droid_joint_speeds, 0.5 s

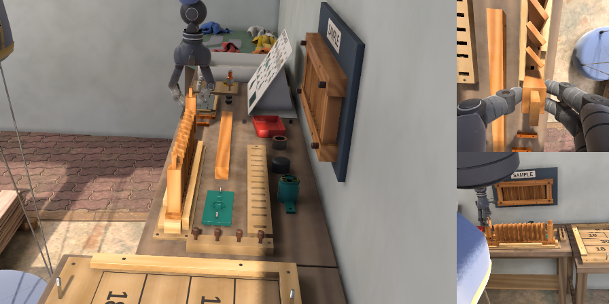R joints 108 7 -122 97 -58 14 -3, 734 85 173, -1 1 -100, -100 -3 1, 26, tips 0 -24 176, 15 24 178, -15 24 178. Torso joints 823. Base. Camera 909 -1468 698, -3 91 -41, 100 5 4

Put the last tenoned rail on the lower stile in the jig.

[-0.04, 0.02, -0.02, -0.03, 0.02, 0.00, -0.05, 0.93, 0.000, 0.000, 0.000, 0.000, 0.000, 0.000, 0.000, 0.000, 0.000, 0.000, 0.000, 0.000, 0.000]
